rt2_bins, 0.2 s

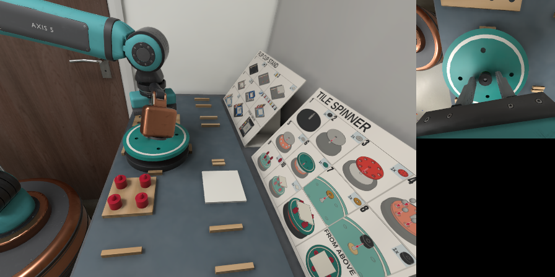R 634 -286 92, 0 0 -100, 100 -7 0, 44. Base. Camera 526 -763 422, 41 69 -59, 88 -46 7

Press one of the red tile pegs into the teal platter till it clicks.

0 128 127 139 128 128 128 152 128 128 128
